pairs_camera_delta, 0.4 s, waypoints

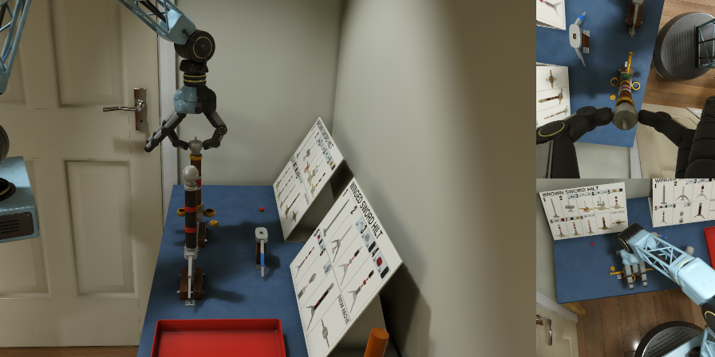R -199 -85 1546, -4 93 38, -99 2 -16, 36, tips 0 -32 158, 30 125 157, 0 28 161, -30 122 159. Camera 791, 4 -93 -37

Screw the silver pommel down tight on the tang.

position x=+0 y=+0 z=+0 rotation rx=+0.0 ry=+0.5 rz=+0.2 grip=-16 thumb thumb_x=+0 thumb_y=+7 thumb_z=-3 index index_x=+0 index_y=-9 index_z=+8 middle middle_x=+0 middle_y=-12 middle_z=-5 ring ring_x=+0 ring_y=-10 ring_z=+8
